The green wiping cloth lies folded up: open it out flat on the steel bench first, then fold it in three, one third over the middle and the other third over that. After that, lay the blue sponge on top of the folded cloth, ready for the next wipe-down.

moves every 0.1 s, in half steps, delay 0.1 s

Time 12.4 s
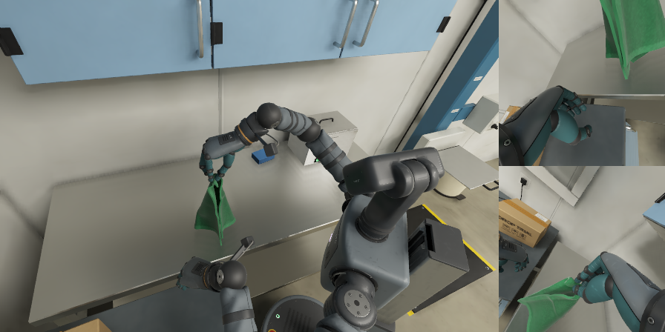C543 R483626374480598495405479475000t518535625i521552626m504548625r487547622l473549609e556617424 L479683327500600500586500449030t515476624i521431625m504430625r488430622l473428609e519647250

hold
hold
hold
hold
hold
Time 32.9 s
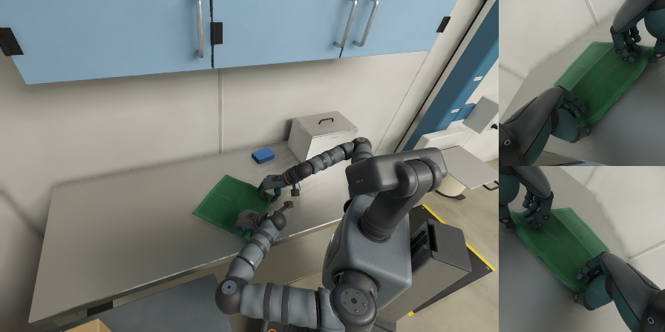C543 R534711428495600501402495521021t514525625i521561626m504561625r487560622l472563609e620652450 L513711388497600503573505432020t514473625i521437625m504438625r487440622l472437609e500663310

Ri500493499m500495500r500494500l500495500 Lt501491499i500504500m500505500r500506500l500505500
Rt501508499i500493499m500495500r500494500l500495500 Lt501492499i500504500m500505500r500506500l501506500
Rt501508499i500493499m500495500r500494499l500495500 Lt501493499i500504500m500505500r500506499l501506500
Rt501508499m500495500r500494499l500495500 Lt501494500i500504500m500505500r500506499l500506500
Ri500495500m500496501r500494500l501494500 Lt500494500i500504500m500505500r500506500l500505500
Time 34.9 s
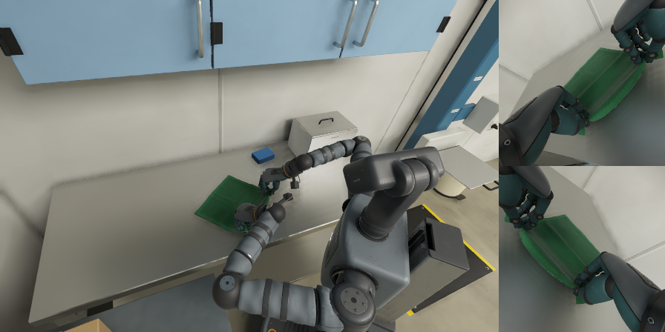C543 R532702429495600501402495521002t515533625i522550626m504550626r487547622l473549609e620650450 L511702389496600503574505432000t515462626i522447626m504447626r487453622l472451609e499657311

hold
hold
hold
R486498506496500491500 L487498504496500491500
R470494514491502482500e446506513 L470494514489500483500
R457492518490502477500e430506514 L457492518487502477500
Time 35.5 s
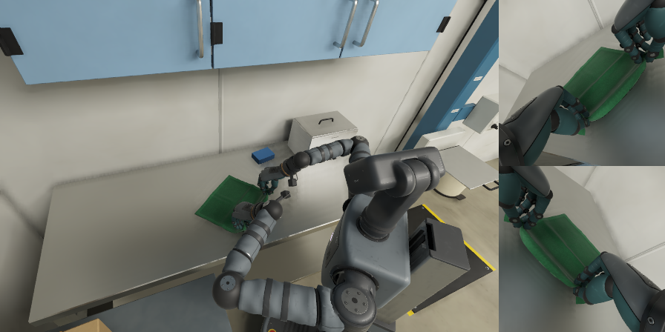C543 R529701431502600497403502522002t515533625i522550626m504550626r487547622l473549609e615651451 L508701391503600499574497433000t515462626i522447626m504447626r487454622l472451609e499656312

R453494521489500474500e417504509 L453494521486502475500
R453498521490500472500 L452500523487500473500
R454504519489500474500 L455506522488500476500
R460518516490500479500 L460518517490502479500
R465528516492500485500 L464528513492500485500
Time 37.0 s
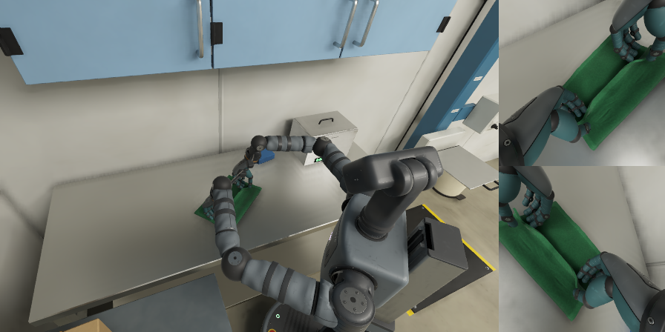C543 R509706441530594484408533519019t515530624i521565625m504563625r487563622l472565610e584654450 L488706401531594483568466434019t515470624i521436625m504437625r487436622l472434609e504656326

R478476509509502518500t500493500 L478476509509500518500t500507500
R465474516513500523500 L467474517511500522500
R446480526514500525500m500502500 L446480526515500528500
R433488535515500528500 L432488532515500528500e510492525
R440494530512500524500 L440494530512500524500e511492526
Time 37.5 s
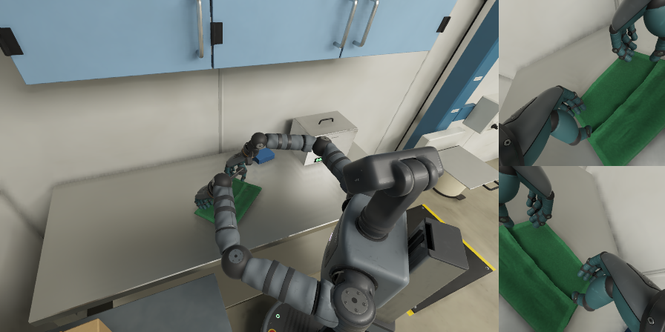C543 R496700448510599495403511522032t515524624i521570625m504570625r487570622l472573609e582654449 L475701408510599494572489432032t515477624i521429625m504430625r487429622l473427609e504653328

R458496521510500516500 L456496520509500518500
R480498508506500510500 L480498508506500510500
R496498500 L496498498
hold
hold
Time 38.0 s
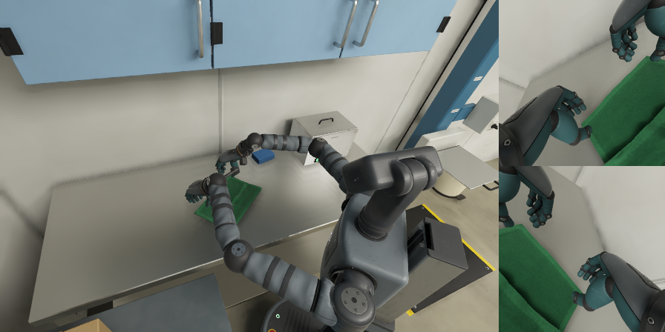C543 R489700451501600500403501522032t515523624i521570625m504571625r487570622l472573609e580655449 L468700412501600499573498432032t515477624i521429625m504430625r487429622l473427609e505653330

R503514499500502500500 L502516501500502500500
R504530502 L498532504
R503540504500502500500 L498540504500502500500
R503544504500504500500 L499542502
R503538499e493510496 L500538500500502500500
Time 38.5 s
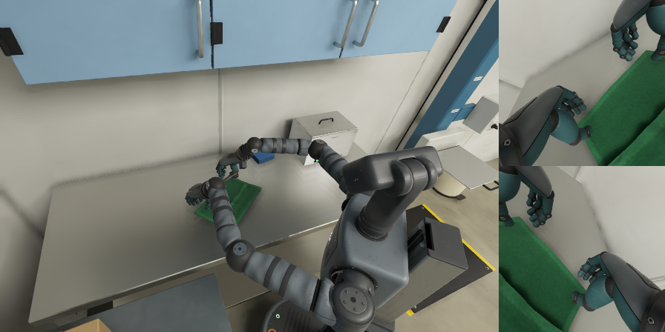C543 R490708453502600499403502525032t515523624i521570625m504571625r487570622l472573609e580658448 L467708413501600499572498430032t515477624i521429625m504430625r487429622l473427609e507657332

R502528496 L502530496
R501514498 L503516495
hold
hold
Ri500501501
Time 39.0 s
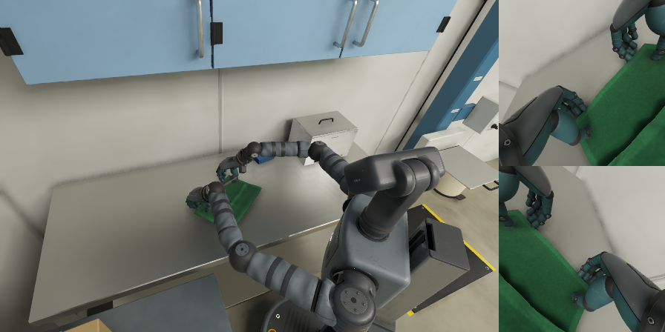C543 R490711453501600500403501525032t515523624i521570625m504571625r487570622l472573609e579658448 L467712413501600499571498430031t515476624i521429625m504430625r487429622l473427609e508659333

Rt500505500i500497500m500495500r500494500l500495500 Lt500496500i500504500m500505500r500506500l500504500
Ri500496500
Ri500495500r500494500l500495500 Li500504500m500505500r500506500l500505500
Rt501505500i500496500m500495500r500494500l501494500 Li500504500m500505500r500506500l500505500
Ri500496500m500495500r500494500 Lt501497500i500504500m500505500r500506500l500505500
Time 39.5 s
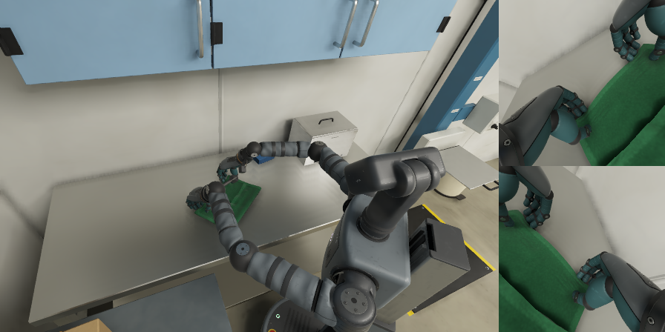C543 R489711453501600499403501525024t514526624i521565625m504565625r487563622l472566609e579659448 L467712413502600499571498430025t514474624i521434625m504436625r487436622l473433609e508659334

Rt501505500i500496500m500495500r500494500l500494500 Li500504500m500505500r500506500l500505500
Rt500505500i500496500m500495500r500494500l500495500 Lt500496500i500504500m500505500r500506500l500506500
Rt500505500i500496500m500495500r500494500l500495500 Li500504500m500505500r500506500l500506500
Rt500505500i500496500m500495500r500494500l500494500 Lt500495500i500504500m500505500r500506500l500506500
Rt501506500i500496500m500495500r500494499l500494500 Lt501495500i500505500m500505500r500506500l500506500
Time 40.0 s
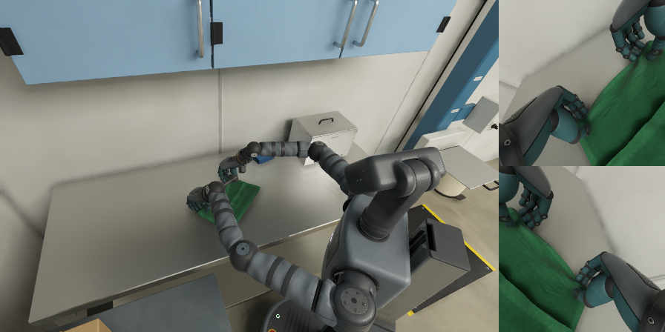C543 R489711453501600499403501525012t514531625i521559625m504557625r487554622l472558609e579658448 L467711413502600499571498430016t514472624i521440625m504443626r487446622l472442610e508659334

Rt501506500i500496500m500495500r500494499l500494500 Lt501494500i500505500m500505500r500506500l500506500
Rt501506500i500495500m500495500r500495500l500494500 Lt501494500i500505500m500505500r500506499l500506500
Rt500507500i500495500m500494500l500495500 Lt501494500i500505500m500506500l500506500
Rt500501499i500495500m500494499 Lt500499500i500505500m500506500
Ri500494499m500494499 Li500506500m500505499
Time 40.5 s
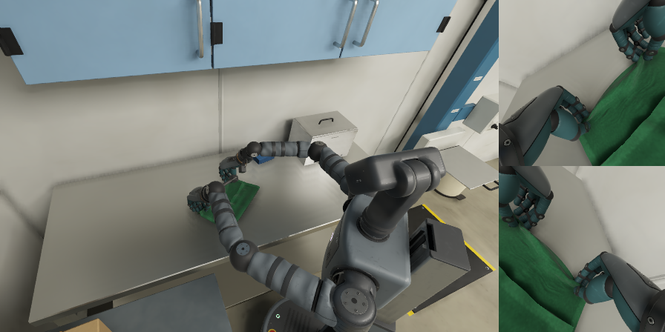C543 R489711453501600499403501525003t515535626i521554626m504552627r487547622l472549610e579658448 L467711413501600499571498430005t515468625i521446626m504450627r487453621l472450610e508659334

Ri500494499 Li500506499
Rt501508499i500498499m500498499 Lt501494499i499503499
Rt501514497i500496498m501497498 Lt501488497i499504498m500504498
Rt502520495i499494497m501496497 Lt502483495i499506497m500505497
Rt502519494i499492497 Lt502481495i499506497m500506497
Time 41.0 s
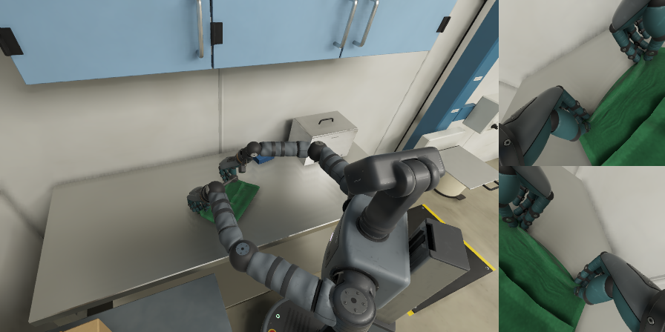C543 R489711453501600499403501525001t515535625i521552626m504551627r487547622l472549609e579658448 L467711413501600499571498430002t515468624i521452625m504452626r487453621l472451610e508659334

R506504496 L503502495
R509492496t502518494m500493497 L506490492
R513474493 L509474491i500507497
R516456490 L514456487
R516452490 L516452486t502482494
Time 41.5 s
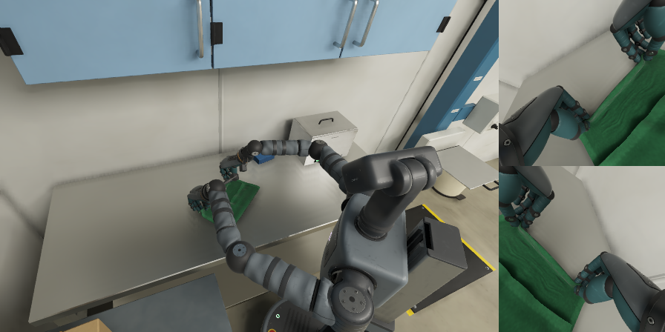C543 R491706452501600499403502525001t515536625i521552626m504551627r487547622l472549609e582657449 L469707413502600498571498430000t515467625i521451625m503452626r487453621l472451610e506656331

R514460491 L514460489
R508474493 L508476493
L503490495
L502498496
hold
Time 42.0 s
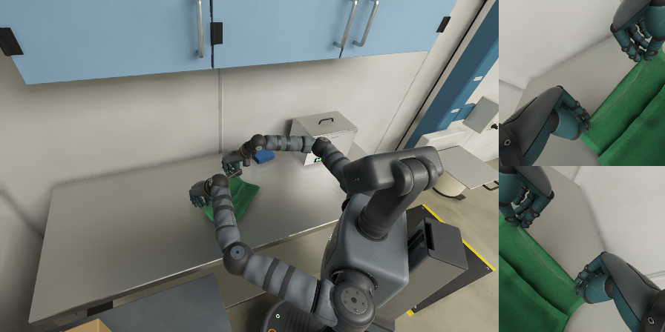C543 R493701451501600500403501525001t515536625i521552626m504551627r487547622l472549609e583655450 L470701411501600499571498430000t515467625i521451625m503453626r487453621l472451610e505654329

hold
hold
hold
R504498497
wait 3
R516496490504498506500 L517496489505498507500
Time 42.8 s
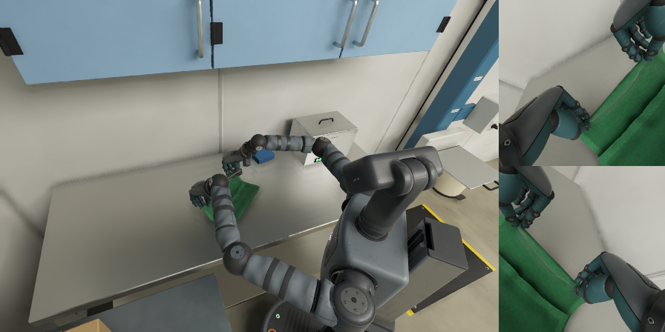C543 R493701451501600500403501525001t515536625i521552626m504551627r487547622l472549609e583655450 L471701411501600499571498430000t515467625i521451625m503453626r487453621l472451610e505654329

R533494483509498514500 L534494477508498515500
R547492475512498520500 L550492469511498519500e482502448
R553492471512498524500 L558492467511498522500i499508497e485498454
R553500471510498523500 L557498468513498523500
R550510472510498521500 L554510469511498522500
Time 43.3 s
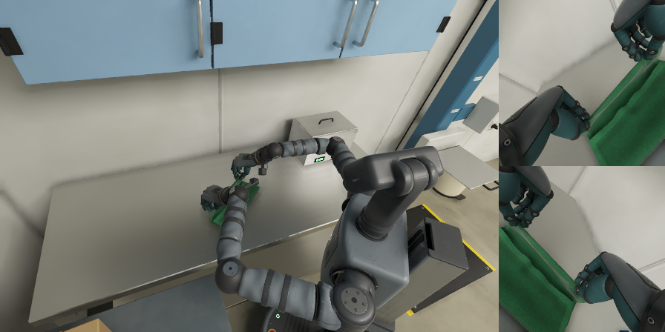C543 R504699445483598510404481522000t515536625i521552626m504551627r487547622l472549609e601655452 L482699405482598509571519432000t515466625i521451625m503452626r487453621l472451610e500655316

R544520475510498516500 L546522472510500516500
R539528477507500513500 L539528477507500513500
R532530481505500512500i499490496 L532528481506500510500
R526526484504500509500 L526526484504500509500
R516514490 L516516490
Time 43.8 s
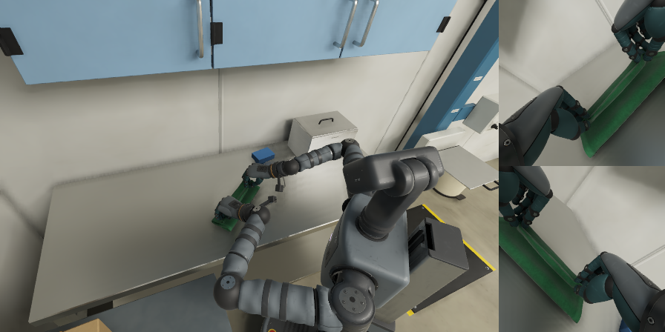C543 R513706439470594516408467520000t515537625i521553626m504552627r487547622l472549609e613656451 L492706399470594516568533435000t515466624i522450625m503452626r487453621l472451610e500662311

R505504496
R501500498
hold
L502498496t501483495i499508497m502505497
R505496496t501511496i500495498m501498497r500504500l500504500 L503496495t501488496i499503498m501500498r500495501l500496500
R507496495t501501498i500505499m500506498r500511501l499512501 L505496494t500497499i500491501m501490500r500492500l499489500
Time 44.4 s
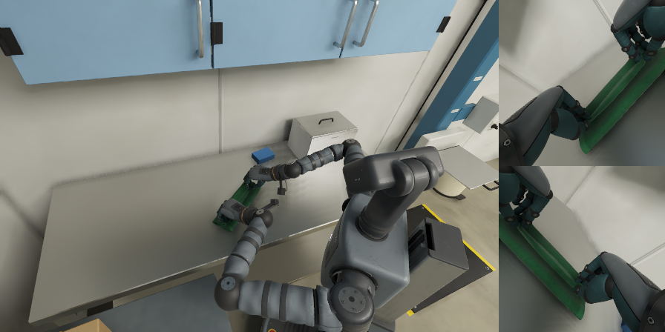C543 R514706439470594516408467520000t515537625i521553626m504552627r487547622l472549609e613656451 L493707399470594516568533435000t515466624i522450625m504452626r487453621l472451610e500663311

R507494495t500493500i500512500m500511499r500514501l500516500 L508494493t500504500i499487500m500487500r499482502l500484500
R507494495t500491500i500512500m500512499r501510500 L508494493t500505500i500485501m500486500r500486500
R508492493i500509500r500508499 L507494495t500506500i500488497r501491500
R511490492499500497500t500499500i500500499m500501500r500503499l501501499 L510492494499500497500t500499500i500498499m500500499r501501499l501500500
R513486493496500494500t500496500i500503499m500504500r500507500l500505500 L514486491496500494500t500503500i500498499m500497499r500497500l501496500
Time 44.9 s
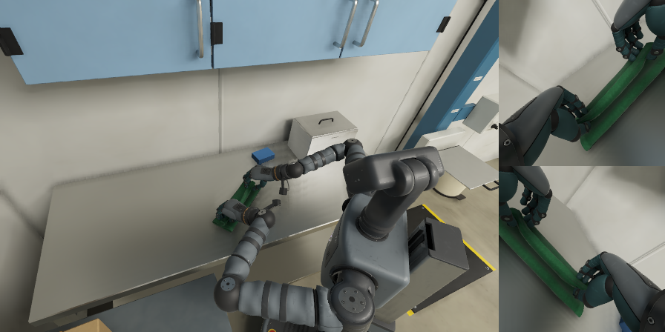C543 R516705438470594516408467520021t515529624i521565626m504565625r488562622l472565609e615655451 L495705398470594516568533435020t515470624i521435625m504436626r487436622l472435610e500662311

R515480492496500491500t500494500i500505500m500506500r500508500l500508500 L516480490494500490500t500507500i500495500m500493499r500493500l500492500e496480500
R520476492493500487500 L518476487493500487500m500492500r500492500e496474500
R521474499493504487500t500498500i500502500m500501500r500502500l500502500 L516472486492500485500t500502500i500498500m500498500r500498500l500498499
R518470518494510490500t500495500i500505500m500505500r500505500l500505500 L506468485492500485500t500504500i500495500m500496500r500496500l500496499
R514468539495516493500t500490500i500510500m500510500r500510500l500509500 L496466482494500486500t500507500i500492500m500493500r500492500l500492500
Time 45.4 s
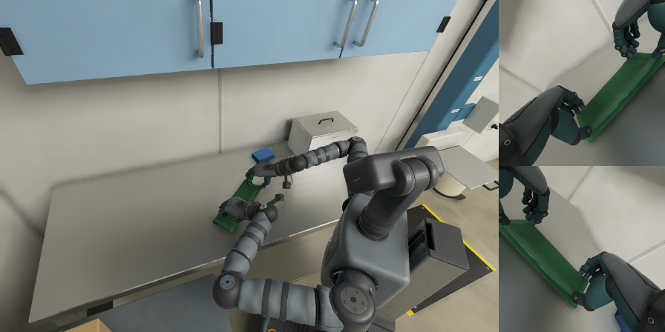C543 R521699438480597511405478524030t515524624i521569625m504570625r487570622l472572609e617651450 L499699395481598510571520433030t515476624i521431625m504431625r487431622l472429609e499656310

R513468554496520495500t500486500i500514500m500514500r500513500l501512500 L488466480495500488500r500492500l500492500
R512468560497522496500r500510500 L485466481494500490500
R511470562496522498500l501505500 L483466480494500490500
R511472562496522498500l500503500 L483466480497500489500
R513476563498524499500 L484470478496500491500
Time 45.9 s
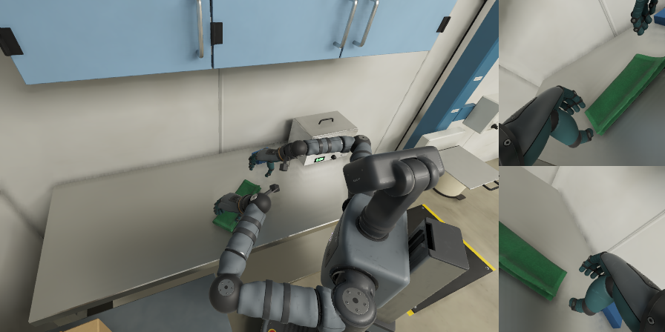C543 R524691454486598510411483543058t515510624i521584625m504584625r487584622l473585609e620649450 L495690390492600504573509432045t515483624i521423625m504423625r487423622l472421609e498650306

R511480562498524499500t500498500i500501500m500501500r500502500l500502500 L486472479495500493500
R511486562498522499500t500493500i500507500m500507500r500507500l500503499 L485474481496500494500
R511494562497522496500t500488500i500512500m500512500r500513500l500508497 L485476481498500495500
R511500562497524496500t500488500i500512500m500512500r500512500l500509497 L484480478497500496500
R511502562498522499500 L484482478499500497500e500486482
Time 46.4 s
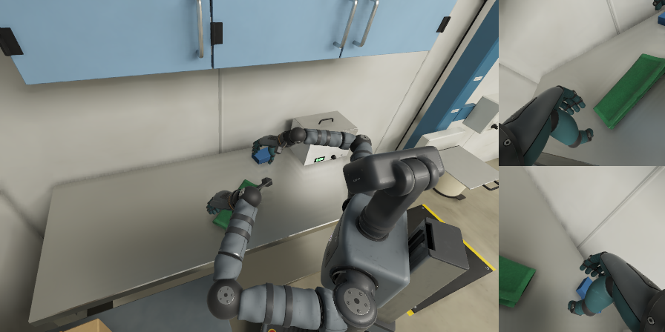C543 R528687472490599509423487562076t515501624i521593625m504592625r487594622l473592608e619649450 L491683385499600501573501432045t515483624i521423625m504423625r487423622l472421609e498647301

R511508562498522499500 L486482479
R511514562498524499500l500502499 L486484479
R513516563498524499500 L488486480
R512516560498522499500 L486488479
R510514555499520497500 L488488480
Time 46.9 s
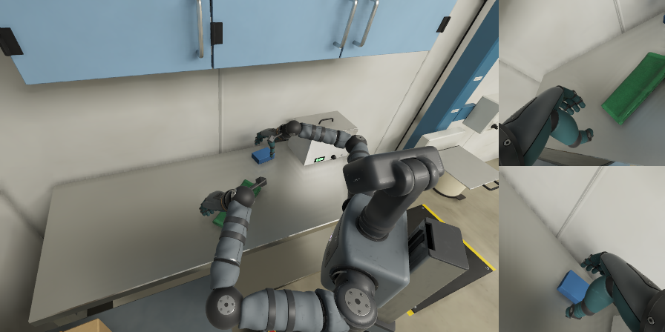C543 R531691490493599508438489578087t515496624i521597625m504597625r487598622l473597606e615651451 L487679380500600500573501432045t515483624i521423625m504423625r487423622l472421609e498644296

R508510542499516497500e477500506 L490490484
R506504523 L496494491
R502498505500502500500
L502498496
R502498496
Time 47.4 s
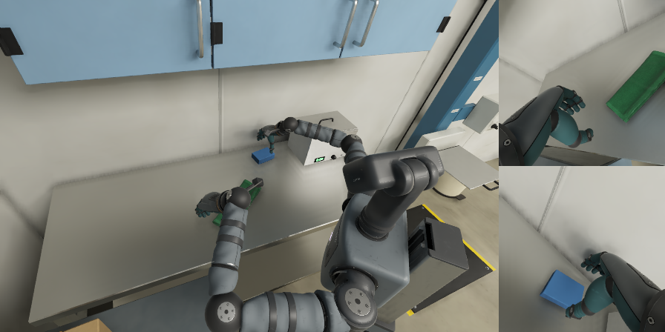C543 R532693498496600507446492584086t515496624i521597625m504597625r487598622l473597606e612651452 L485677378500600500573501432045t515483624i521423625m504423625r487423622l472421609e498644294

R502502496t500501500i500499500r500499500l499501500
R499518497
R499536497
R499548497
R497552496502498501500
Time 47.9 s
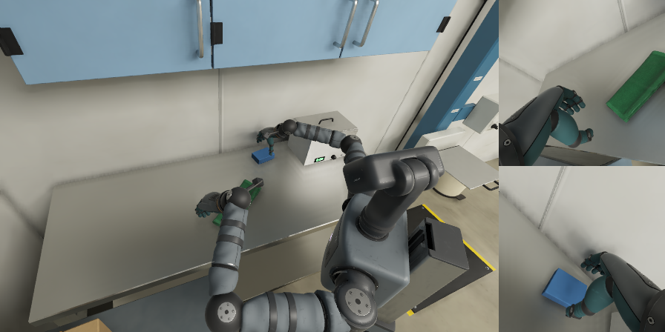C543 R532699498496600507446492584085t515497624i521596625m504597625r487597622l472598606e612652452 L485677378500600500573501432045t515483624i521423625m504423625r487423622l472421609e498644294

R500546496
R502534496
R502518496
hold
hold
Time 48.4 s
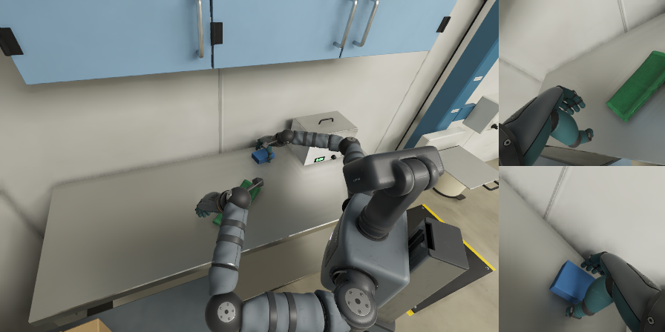C543 R532709498495600508445491583085t515497624i521596625m504597625r487597622l472598606e612654451 L485677378500600500573501432045t515483624i521423625m504423625r487423622l472421609e498644294

Rt500503500i500497500m500497500r500498500
R501498498t500508500i500491500m500491500r500493500l501495502
Rt500512500i500488500m500488500r500489500l501492503
Rt500512500i500488500m500488500r500489500l501492503
Rt500511500i500494500m500489500r500489500l500491502
Rt500504500i500495500m500495500r500495500l500493501
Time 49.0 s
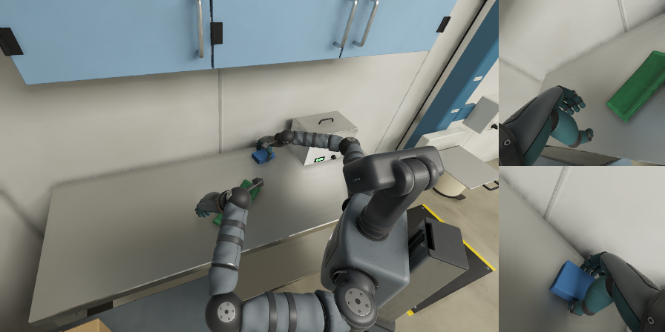C543 R532709498495600508445491583061t515508624i521584625m504585625r487586622l473590609e611654451 L485677378500600500573501432045t515483624i521423625m504423625r487423622l472421609e498644294

Rt500503500i500495500m500495500r500495500
Rt500504500l500496500
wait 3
Rt499505500
Rt500504500i500498500r500494500l500495500
Rt500510499i500495499m500497499
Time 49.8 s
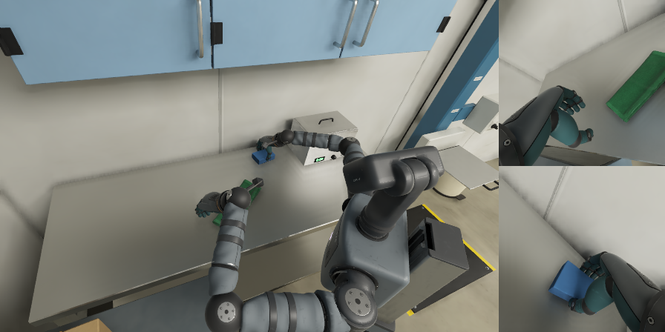C543 R532709498495600508445491583054t515511625i521580625m504580625r487580622l473581610e611654451 L485677378500600500573501432045t515483624i521423625m504423625r487423622l472421609e498644294

Rt501515498i500492499m500495499
Rt500516498i500492499r500496499l500498500
R502496496i500492499m500495499r500495499l500497500
R502484496t500509499i500494500m500495500r500494500l500496500
R501470498t500506500
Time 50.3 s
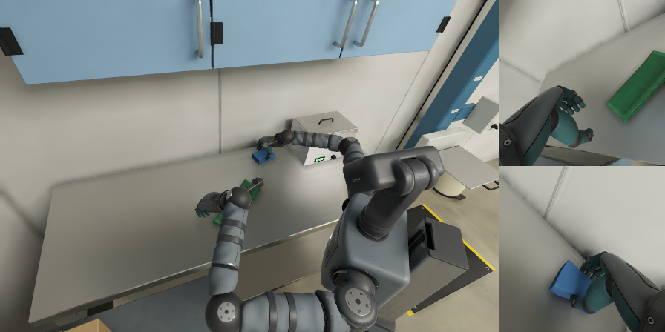C543 R532708498495600508445491583043t516518624i521575625m504576625r487575622l473575610e612653451 L485677378500600500573501432045t515483624i521423625m504423625r487423622l472421609e498644294

R499454497t499504500i500497500r500495500l500497500
R500444496t499504500r500495499
R502450496t499504500l500498500
R501462498t499504500
R501480498t499504500i500498500
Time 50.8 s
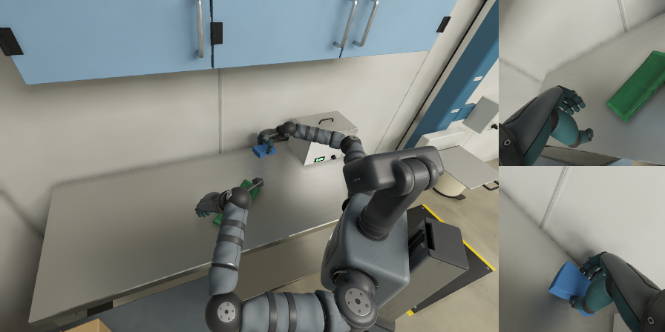C543 R532696498495600508445491583045t516514625i521574625m503574625r487571622l472571610e612651452 L485677378500600500573501432045t515483624i521423625m504423625r487423622l472421609e498644294

hold
Rt500504499
Ri500498500
R501498494
R495498475500496500500
R486498452500492500500
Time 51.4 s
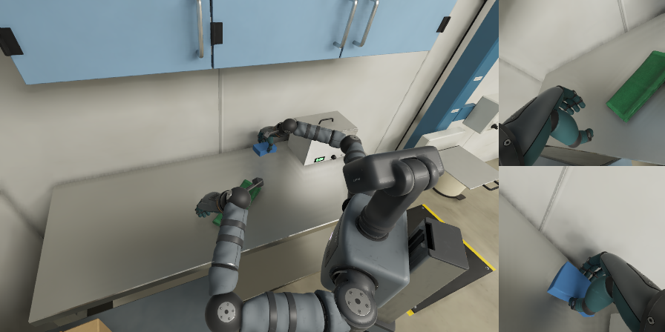C543 R531695497495600508445491583048t516512624i521575626m503574625r487571622l472570610e612651452 L485677378500600500573501432045t515483624i521423625m504423625r487423622l472421609e498644294

R478496430500488500500
R471494413500484500500
R468496405500482500500
R467496402500482500500
R467496402498482499500e473500504
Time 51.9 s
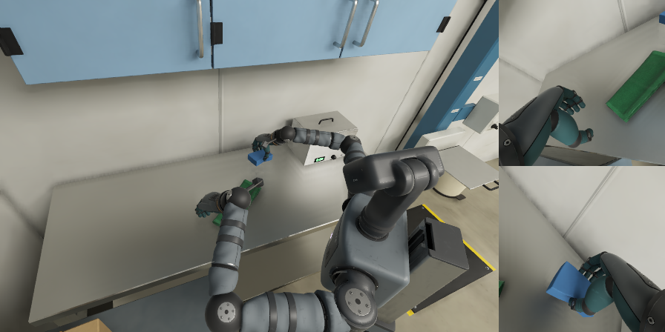C543 R524694476494600507434491574048t516512624i521575626m503574625r487570622l472570610e610652452 L485677378500600500573501432045t515483624i521423625m504423625r487423622l472421609e498644294

R467494402498482499500
R467494402500482500500m501499500
R467496402500482500500
R467496402500482500500
R467496402500482500500m500499500
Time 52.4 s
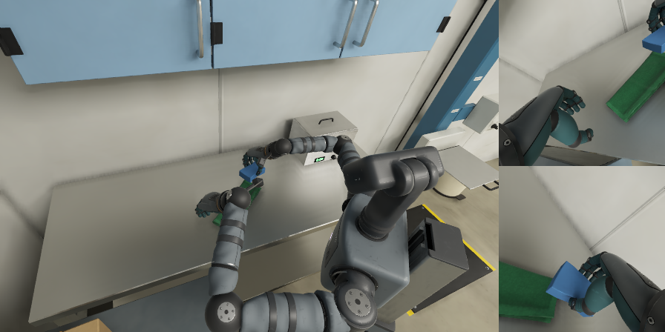C543 R514693449493600506422491562048t516512624i521575626m504574625r487571622l472570610e599654452 L485677378500600500573501432045t515483624i521423625m504423625r487423622l472421609e498644295

R467496402498482499500e437506492
R466496404499484502500e432502488
R470506410499484502500e436506485
R476518425500486500500
R486532452500492500500
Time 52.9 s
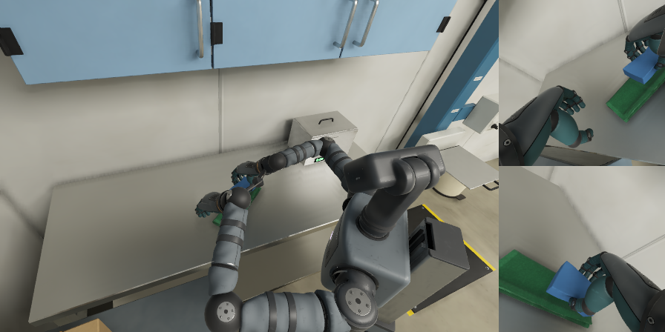C543 R504694424492600504413491549048t516512624i521575626m504575625r487571622l472570610e583656449 L485677378500600500573500432045t515483624i521423625m504423625r487423622l472421609e498644295

R494542477500496500500
R499544493
R503538499
R503522499
hold
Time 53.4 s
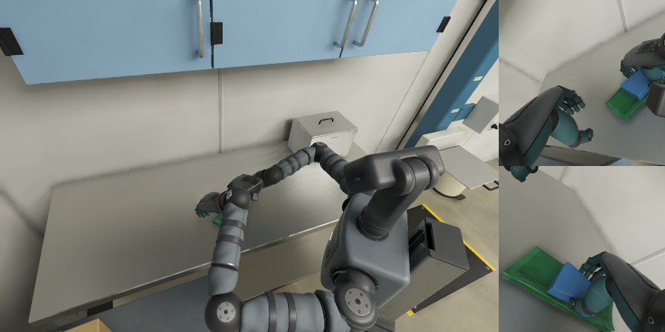C543 R502705420492600504412491546048t516512624i521575626m504575625r487571622l472570610e582660448 L485677378500600500573501432045t515483624i521423625m504423625r487423622l472421609e498644295

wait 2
Rt499504500i500500499m500501500r501500500l500502500
Rt499498500i500507500m500508500r500509501l500511501
Rt499491500i500515500m500515500r501515501l500519499
Rt499490500i500515500m500516500r500519499l500520498
Rt499491500i500511500m500512500r500517498l501511498
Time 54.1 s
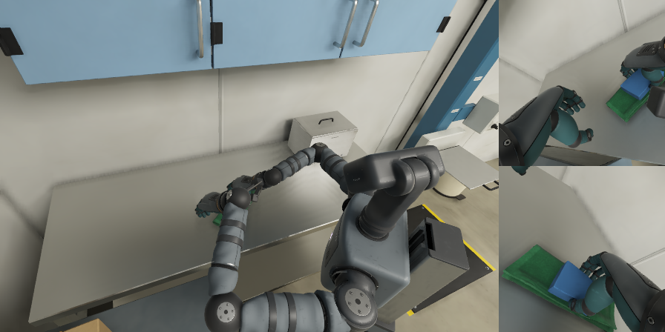C543 R502705420492600504412491546064t515506625i521586626m504585626r487582623l472585610e582660448 L485677378500600500573501432045t515483624i521423625m504423625r487423622l472421609e498644295

Rt500496500m500505500r500510499
Rr500503500l500503499
hold
R501490498
R501472498
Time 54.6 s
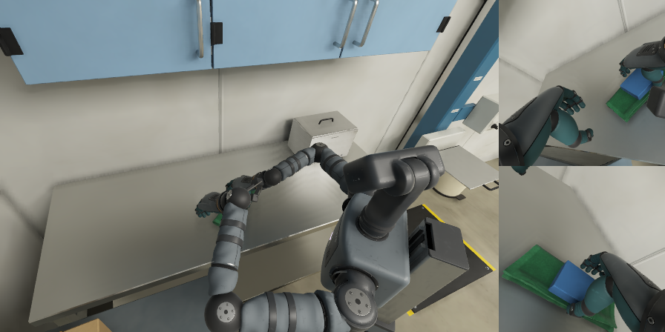C543 R502705420492600504412491546078t515500624i521593626m504593626r487594622l472595607e582660448 L485677378500600500573501432045t515483624i521423625m504423625r487423622l472421609e498644295

R503448499
R504428502
R510418512
R518418530e520460510
R526424545e536460514
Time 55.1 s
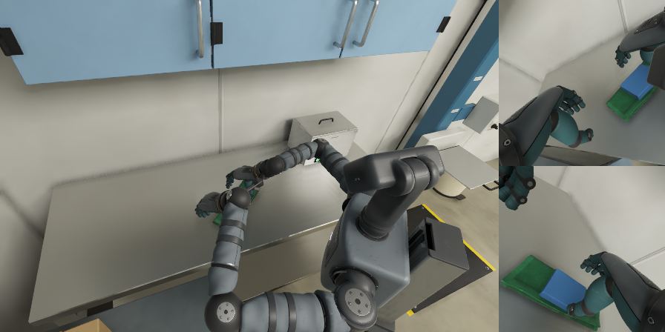C543 R504687422492600504412491546078t515500625i521593626m504593626r487594622l472595607e584652450 L485677378500600500573501432045t515483624i521423625m504423625r487423622l472421609e498644295

R529434553
R527446548
R522462536
R513478523
R505490507
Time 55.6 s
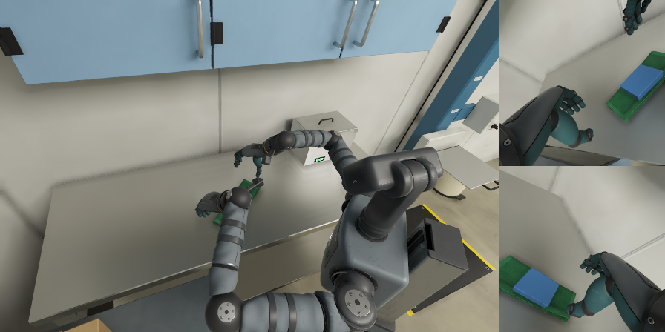C543 R510673435492600504412491546078t515500625i521593626m504593626r487594622l472595607e593647452 L485677378500600500573501432045t515483624i521423625m504423625r487423622l472421609e498644295

hold
hold
hold
hold
hold
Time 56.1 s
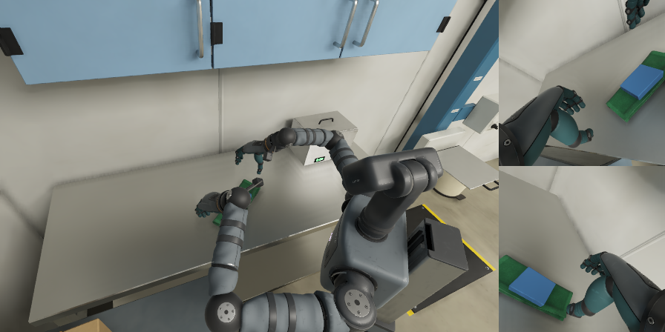C543 R511672435492600504412491546078t515500625i521593626m504593626r487594622l472595607e593647452 L485677378500600500573501432045t515483624i521423625m504423625r487423622l472421609e498644295

hold
hold
hold
hold
hold
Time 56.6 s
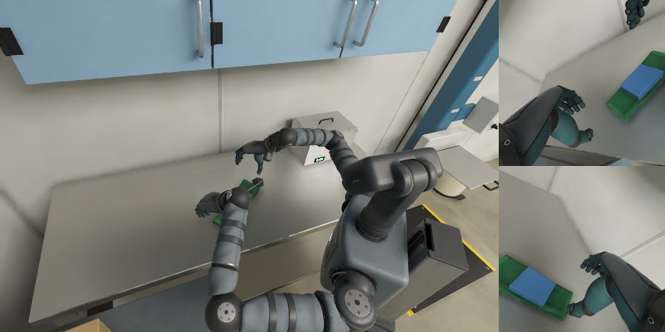C543 R511672435492600504412491546078t515500625i521593626m504593626r487594622l472595607e593647452 L485677378500600500573501432045t515483624i521423625m504423625r487423622l472421609e498644295

done
